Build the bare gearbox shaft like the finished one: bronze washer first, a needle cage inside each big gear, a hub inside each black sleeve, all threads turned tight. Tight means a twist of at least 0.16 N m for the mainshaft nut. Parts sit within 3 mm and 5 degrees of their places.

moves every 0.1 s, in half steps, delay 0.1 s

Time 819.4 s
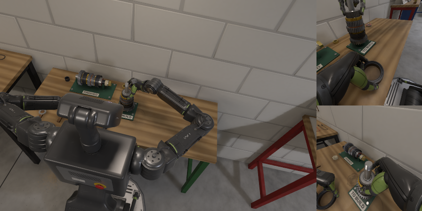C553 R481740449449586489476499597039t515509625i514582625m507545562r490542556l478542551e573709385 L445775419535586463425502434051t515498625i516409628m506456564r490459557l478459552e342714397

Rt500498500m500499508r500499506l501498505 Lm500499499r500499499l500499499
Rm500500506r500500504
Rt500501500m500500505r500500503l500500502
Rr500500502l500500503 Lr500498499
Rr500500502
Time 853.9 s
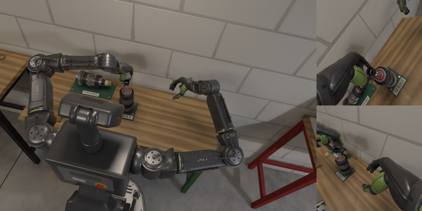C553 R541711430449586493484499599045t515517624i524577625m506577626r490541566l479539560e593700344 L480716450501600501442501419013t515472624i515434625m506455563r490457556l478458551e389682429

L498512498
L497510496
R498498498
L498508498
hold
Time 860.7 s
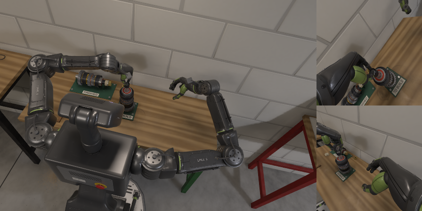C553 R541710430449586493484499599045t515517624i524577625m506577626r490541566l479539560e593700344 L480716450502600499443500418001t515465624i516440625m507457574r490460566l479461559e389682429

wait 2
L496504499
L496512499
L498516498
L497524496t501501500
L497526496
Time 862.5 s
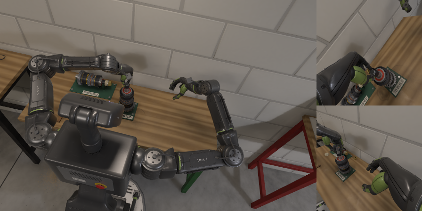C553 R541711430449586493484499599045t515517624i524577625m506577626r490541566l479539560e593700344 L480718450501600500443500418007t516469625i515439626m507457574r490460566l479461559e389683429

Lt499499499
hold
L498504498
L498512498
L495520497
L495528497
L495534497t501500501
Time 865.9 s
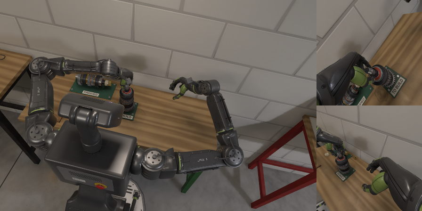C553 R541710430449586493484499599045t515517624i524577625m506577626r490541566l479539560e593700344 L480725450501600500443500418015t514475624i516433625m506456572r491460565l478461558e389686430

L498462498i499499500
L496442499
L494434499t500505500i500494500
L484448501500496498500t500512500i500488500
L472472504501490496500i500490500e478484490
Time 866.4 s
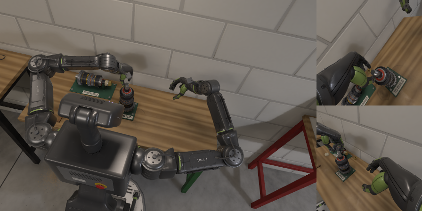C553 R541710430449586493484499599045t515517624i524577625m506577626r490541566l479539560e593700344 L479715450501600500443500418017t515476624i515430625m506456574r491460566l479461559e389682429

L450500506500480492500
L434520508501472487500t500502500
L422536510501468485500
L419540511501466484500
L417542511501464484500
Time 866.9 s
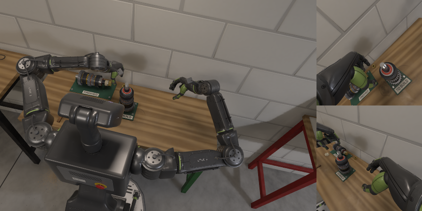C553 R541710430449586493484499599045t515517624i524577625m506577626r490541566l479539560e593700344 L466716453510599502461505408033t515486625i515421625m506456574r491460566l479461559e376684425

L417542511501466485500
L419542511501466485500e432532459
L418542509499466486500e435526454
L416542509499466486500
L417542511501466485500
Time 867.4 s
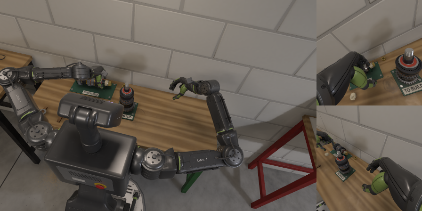C553 R541711430449586493484499599045t515517624i524577625m506577626r490541566l479539560e593700344 L445727456523597507493509401033t515486625i515421625m506456574r491460566l479461559e357693415

L419544511501466484500
L419544511501466484500
L419542511501464485500
L418542509501464485500
L420542509501466485500
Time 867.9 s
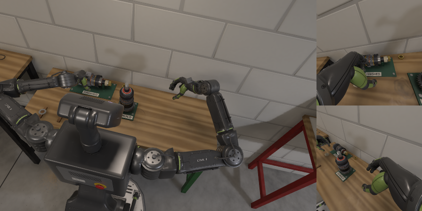C553 R541710430449586493484499599045t515517624i524577625m506577626r490541566l479539560e593700344 L423739460533593517526509404033t515486625i515421625m506456574r491460566l479461559e343701400

L420542509501466485500
L420542511501466485500
L422542510501466485500
L432544508501468485500
L444546506499470488500
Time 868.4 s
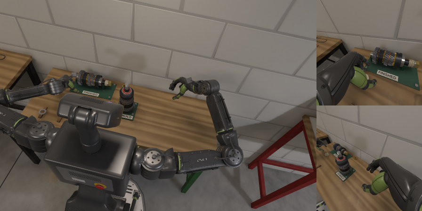C553 R541710430449586493484499599045t515517624i524577625m506577626r490541566l479539560e593700344 L402751463538588529556504417033t515486625i515421625m506456574r491460566l479461559e335703386

L460552504500480492500
L474554503
L488546501
L496532499
L500518498
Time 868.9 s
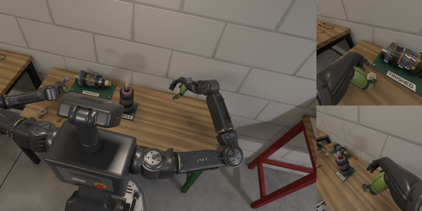C553 R541710430449586493484499599045t515517624i524577625m506577626r490541566l479539560e593700344 L393763465539585535567500426033t515486625i515421625m506456574r491460566l479461559e334705383

hold
hold
hold
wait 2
L504498499
hold
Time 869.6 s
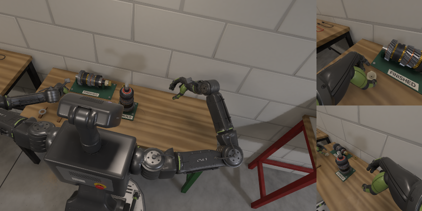C553 R541710430449586493484499599045t515517624i524577625m506577626r490541566l479539560e593700344 L392767465539585535567500426033t515486625i515421625m506456574r491460566l479461559e334705383

hold
hold
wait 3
L499508496
L499518494
L499528494
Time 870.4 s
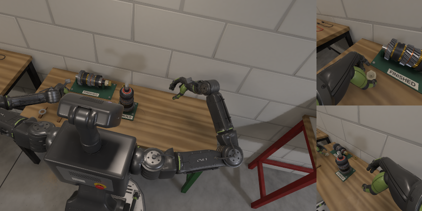C553 R541710430449586493484499599045t515517624i524577625m506577626r490541566l479539560e593700344 L393767464539585535567500426033t515486625i515421625m506456574r491460566l479461559e334706383

L499532496
L499528496e502498510
L500518498e504498509
L500506500
hold
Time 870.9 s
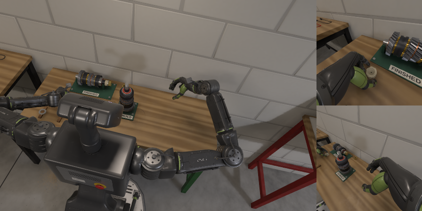C553 R541710430449586493484499599045t515517624i524577625m506577626r490541566l479539560e593700344 L393775464539585535567500426033t515486625i515421625m506456574r491460566l479461559e335706385

hold
Lt500494500i500505500
hold
Lt500495500i500505500
Lt500495500i500505500
Lt500496500i500505500
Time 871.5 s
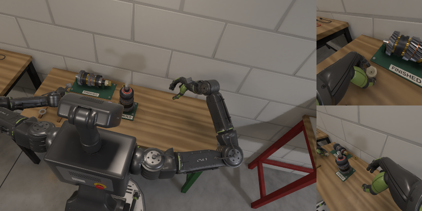C553 R541710430449586493484499599045t515517624i524577625m506577626r490541566l479539560e593700344 L393775464539585535567500426024t515480625i515426626m506456574r491460566l479461559e335707385

Lt500496500i500505500
Lt500499500i500502500
Lt501493498i501507498m500500499l500500499
Lt501486497i502514497m500500497r500500497l500500498
Lt501482495i502517495l501500497
Lt501483496m500500497r500500497
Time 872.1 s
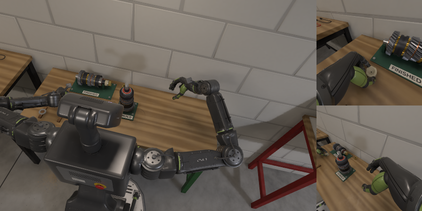C553 R541710430449586493484499599045t515517624i524577625m506577626r490541566l479539560e593700344 L393775464539585535567500426019t515477624i515430625m506456573r491460565l479461558e335707385

Lt501483496i502517496m500500497r500500497l501499497
Lm500500497
Lm500500497r499500497l500500498
Lm500500497r499500497l500500498
L500496498
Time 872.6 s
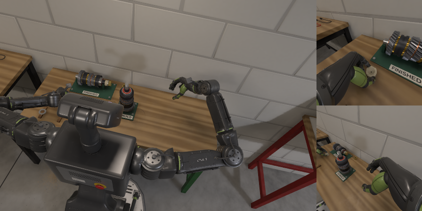C553 R541710430449586493484499599045t515517624i524577625m506577626r490541566l479539560e593700344 L393775464539585535567500426018t515477624i515430625m507456567r490460560l479461554e335707385

L500480500t502483496m500500497r500499498l500499498
L502460500
L510436498500502500500
L523418495500508500500m500499498r500499499l500499499
L542416493500520500500
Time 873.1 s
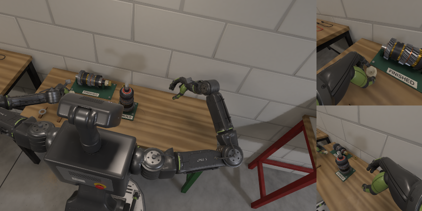C553 R541710430449586493484499599045t515517624i524577625m506577626r490541566l479539560e593700344 L394767464539585535567500426018t515477624i515430625m507456564r490459557l479460552e334705384

L558422492500530500500
L569428490500536500500r500498499
L577432488500540500500
L580434489500540500500
L580434489500538500500
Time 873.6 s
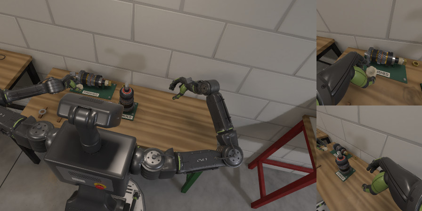C553 R541710430449586493484499599045t515517624i524577625m506577626r490541566l479539560e593700344 L410747461547585523545500411019t515477624i515430625m507455562r490457556l478459551e335702385

L580434489500538500500
Re502500500 L580432489500538498500e524482544
L580432489500538498500e528478545
L579434487500538500500e533478550
L579434487500538500500e540478553
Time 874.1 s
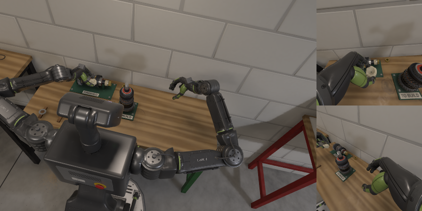C553 R541710430449586493484499599045t515517624i524577625m506577626r490541566l479539560e593700344 L432730458552585505511499401019t515477624i515430625m507455562r490457556l478459551e341698397

L580432489500538500500
L580436489500538498500
L577440488500538498500
L575446488502536498500
L577454488502536500500
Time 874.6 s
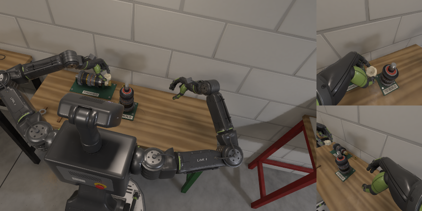C553 R541710430449586493484499599045t515517624i524577625m506577626r490541566l479539560e593700344 L453713455551585486475499403019t515477624i515430625m507455562r490457556l478459551e353693411

L585466488500536500500e569480549
L591480485500534500500
L577502486500528498500
L555522490500520498500
L527532494
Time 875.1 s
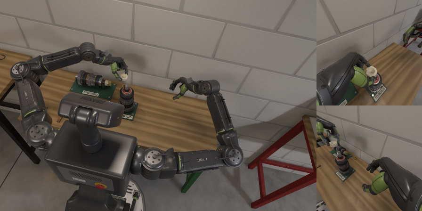C553 R541711430449586493484499599045t515517624i524577625m506577626r490541566l479539560e593700344 L477707451543585470445499417019t515477624i515430625m507455562r490457556l478459551e371689424

L509532496502502500500
L500526498
L498518498
L498510498500500498500
L498502498
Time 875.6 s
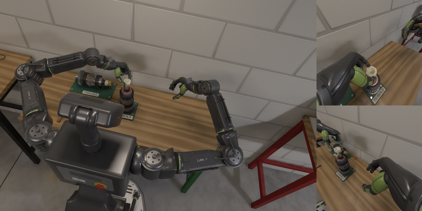C553 R541710430449586493484499599045t515517624i524577625m506577626r490541566l479539560e593700344 L479715450543585470443500418019t515477624i515430625m507455562r490457556l478459551e373693425

L498498498500500500500
Lt503483496r499500500
hold
hold
hold
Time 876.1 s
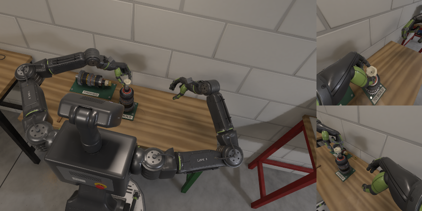C553 R541710430449586493484499599045t515517624i524577625m506577626r490541566l479539560e593700344 L479715450543585470443500418019t516477624i515431625m507455562r490457556l478459551e373694425

hold
L496496499
L493496497
hold
L498498498
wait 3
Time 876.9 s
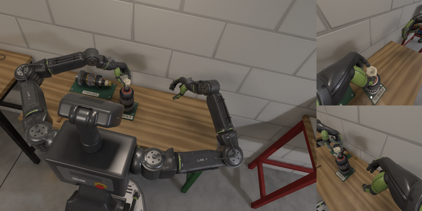C553 R541710430449586493484499599045t515517624i524577625m506577626r490541566l479539560e593700344 L479715451543585470443500418019t516477624i515431625m507455562r490457556l478459551e373693425

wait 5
L498500498
L496504499
L496510499t501483496i502517495
L498514498
L498516498
L498516498
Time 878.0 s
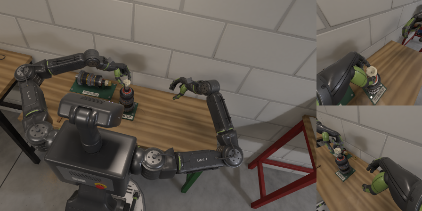C553 R541710430449586493484499599045t515517624i524577625m506577626r490541566l479539560e593700344 L479716451543585470443500418019t516477624i515431625m507455562r490457556l478459551e373695425

L498518498
L498520498e498502498
L498522498
L497520496
L497512496
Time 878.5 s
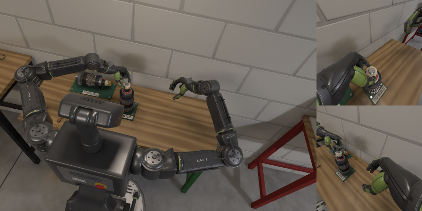C553 R541711430449586493484499599045t515517624i524577625m506577626r490541566l479539560e593701344 L479723451543585470443500418019t516477624i515431625m507455562r490457556l478459551e372696425

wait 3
Lt500491498i501509498
Lt501500500i500501500
Lt500502500i500498500
Lt500504500i500496500
Lt500506500i500494500m500501503r500501502l500501501
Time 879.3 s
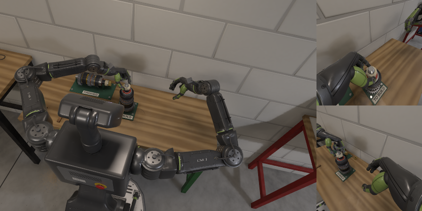C553 R541710430449586493484499599045t515517624i524577625m506577626r490541566l479539560e593701344 L479724451543585470443500418021t516478624i515428625m507455562r490457556l478459551e372697425

Li500495500m500501507r501503503l501503503
Lt500503500m500502507r500502506l501502505
Lm500500506r500501504
Lm500500505l500500502
Lr500500502l500500502
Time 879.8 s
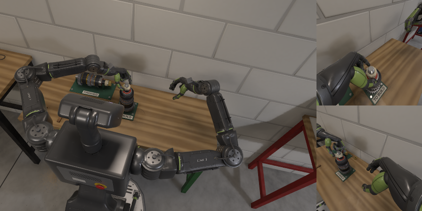C553 R541710430449586493484499599045t515517624i524577625m506577626r490541566l479539560e593701344 L479724451543585470443500418029t516484624i515422625m507457570r490460561l479461555e372697425

Lr500500502
Lr500500502l501500502
Lm500500501r500500502l501500502
L491494504t499500500r500500502
L480486512r500500502
L460472525
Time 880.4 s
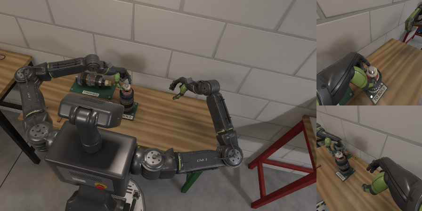C553 R541711430449586493484499599045t515517624i524577625m506577626r490541566l479539560e593701344 L478724451543585470443499418029t515484624i515422625m507457574r490460565l479461559e371697425

L440458535
L420460535t500495500i500505500
L407476524500498500500
L399500507500494500500t500495500i500505500
L398522489500492500500t500498500e426512440
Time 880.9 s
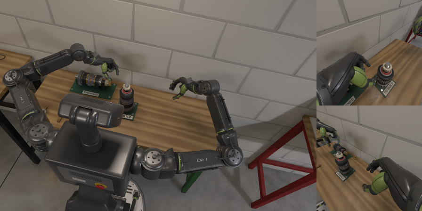C553 R541710430449586493484499599045t515517624i524577625m506577626r490541566l479539560e593701344 L462716459543585470443500418024t515481624i515426625m507457574r490460566l479461559e362697419

L397536477500492500500t501493499i501508499m500500498r500500498l500499499e421514427
L398538472500492500500t500498500i500503500m499500500r500500499l500499500e426512419
L400542470500492500500t500501500i500499500r500500501l500500501
L400540472500492500500m500500501r500500501
L400540472498492500500t500501500
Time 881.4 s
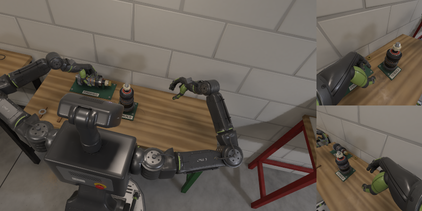C553 R541710430449586493484499599045t515517624i524577625m506577626r490541566l479539560e593700344 L432727453546585474451500413019t515477624i516430625m506457574r490460566l479461560e342700399

L400540472498492500500
L400540472500492500500
L400540472500494500500
L400540472500494500500
L400542472500492500500
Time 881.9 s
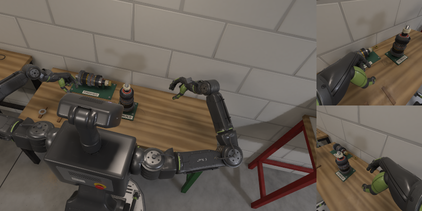C553 R541710430449586493484499599045t515517624i524577625m506577626r490541566l479539560e593700344 L405738446548585477457500410020t515478624i515429625m506457574r490460566l479461560e331700374

L401540474500492500500
L401540474498492502500e493492436
L400542472498492502500e496500444
L401540474500492500500e500496449
L402542473500492500500e500498463
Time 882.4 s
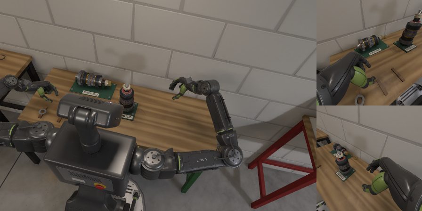C553 R541710430449586493484499599045t515517624i524577625m506577626r490541566l479539560e593700344 L378749438549585481465500406020t515478624i515429625m506457574r490460566l479461560e328697356

L411546476500492502500
L431550482500494502500
L454556487
L476552493
L491542498
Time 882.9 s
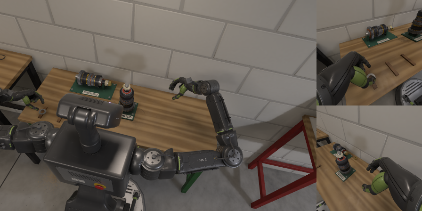C553 R541710430449586493484499599045t515517624i524577625m506577626r490541566l479539560e593700344 L359763433550585484470500405020t515478624i515429625m506457574r490460566l479461560e328697349

L500526500
L502510500
L500500500500498500500
hold
hold
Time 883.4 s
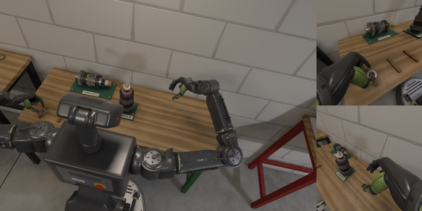C553 R541710430449586493484499599045t515517624i524577625m506577626r490541566l479539560e593700344 L359768434550585484470500405020t515478624i515429625m506457574r490460566l479461560e328698351

hold
hold
L502498500
L504500499
hold
L504498499
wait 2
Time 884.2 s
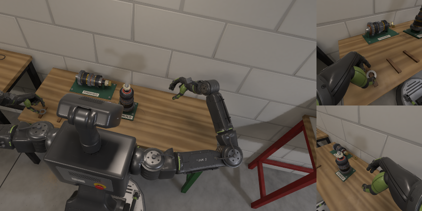C553 R541710430449586493484499599045t515517624i524577625m506577626r490541566l479539560e593700344 L359768433550585484470500405020t515478624i515429625m506457574r490460566l479461560e328698351

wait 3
L502510500
L502522500
L502526500
L500522500
hold
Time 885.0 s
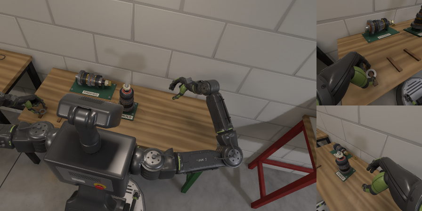C553 R541710430449586493484499599045t515517624i524577625m506577626r490541566l479539560e593700344 L359771433550585484470500405020t515478624i515429625m506457574r490460566l479461560e328699353

L502502500
hold
Lt500495500i500504500
hold
Lt500501500i500505500
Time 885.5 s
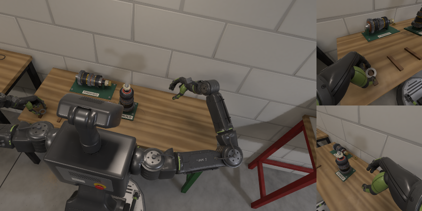C553 R541710430449586493484499599045t515517624i524577625m506577626r490541566l479539560e593700344 L360773433550585484470500405017t515476624i516430625m506457574r490460566l479461560e328699353

Lt500496499i500505499m500500499l500500499
Lt500491498i501509498m500500497r500500497l500500498
Lt500490498i501508498m500500497l501500497
L500500498t500491498i501507498m500500497r500500497
Lt500490498i501508498m500500497r500500497l501499497
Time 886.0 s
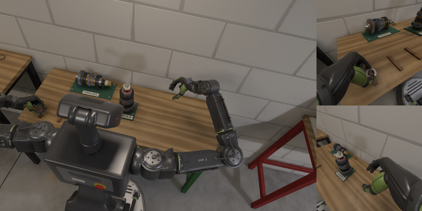C553 R541710430449586493484499599045t515517624i524577625m506577626r490541566l479539560e593700344 L360773433550585484470500405012t516473624i516435625m506457571r490460563l479461557e328699353

Lt500489497i501510497m500500497r500500497
Lt500488497i501511497m500500497r500500497l500500498
Lt500487497i501512497m500500497r500499498l500500498
Lt500486496i501513496m500500497r500499498l500500498
Lt501485496i502514496r500499498l500499498
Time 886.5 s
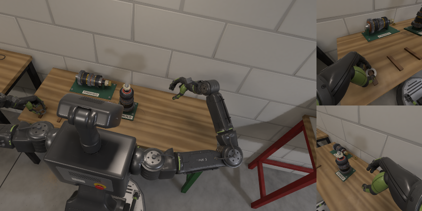C553 R541710430449586493484499599045t515517624i524577625m506577626r490541566l479539560e593700344 L359773433550585484470500405011t516472624i516434625m506457566r490459559l479460554e328699353

Lm500499498r500499498
hold
Lm500499498r499499499l500499499
hold
L502490500
L502474502r500499499
L509452502t500488496i500512496l500500499
L521430502500502500500t500494498i500507498
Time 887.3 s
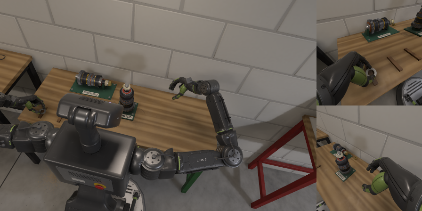C553 R541710430449586493484499599045t515517624i524577625m506577626r490541566l479539560e593700344 L359772433550585484470500405012t516472624i517434625m506455563r490458557l478459552e328698352

L540420506t500495499i500505499
L565424509500506500500t500494499i500506499
L584436511500508500500t501492498i501507498
L593444513500508500500t501490497i501509497
L593448513500506498500t501489497i502511497
